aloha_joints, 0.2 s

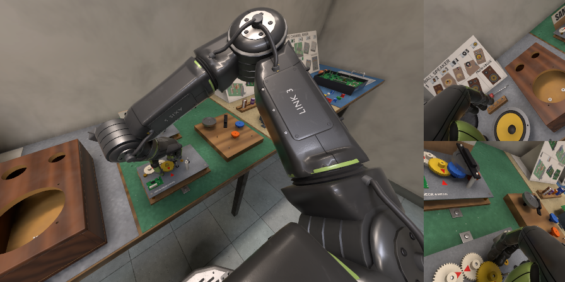R joints 122 14 -119 112 -89 91 -38, 430 -95 47, -2 -1 -100, 60 -80 0, 45, tips 15 16 125, 24 75 125, 7 76 125, -10 43 56, -22 41 51. L joints 39 126 15 112 129 -90 26, 249 347 353, 0 0 -100, -100 0 0, 96, tips 15 12 123, 21 -106 124, 4 -106 125, -13 -107 122, -28 -104 102. Torso joints 277. Base. Head -33 42. Camera 90 -44 433, 62 -40 -67, -54 -84 0
[0.675, 2.192, 0.259, 1.947, 2.249, -1.575, 0.455, 1.00, 0.015, 0.012, 0.123, 0.021, -0.106, 0.124, 0.004, -0.106, 0.125, -0.013, -0.107, 0.122, -0.028, -0.104, 0.102, 2.126, 0.243, -2.076, 1.946, -1.560, 1.593, -0.671, 0.47, 0.015, 0.016, 0.125, 0.024, 0.075, 0.125, 0.007, 0.076, 0.125, -0.010, 0.043, 0.056, -0.022, 0.041, 0.051, 0.277, 0.000, 0.000, 0.000, -0.575, 0.737]

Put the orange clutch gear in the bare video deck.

[0.675, 2.192, 0.259, 1.947, 2.249, -1.576, 0.455, 1.00, 0.015, 0.012, 0.123, 0.021, -0.106, 0.124, 0.004, -0.106, 0.125, -0.013, -0.107, 0.122, -0.028, -0.104, 0.102, 2.127, 0.242, -2.075, 1.945, -1.558, 1.595, -0.672, 0.48, 0.016, 0.016, 0.124, 0.024, 0.077, 0.125, 0.007, 0.077, 0.125, -0.010, 0.040, 0.061, -0.021, 0.039, 0.055, 0.277, 0.000, 0.000, 0.000, -0.572, 0.737]
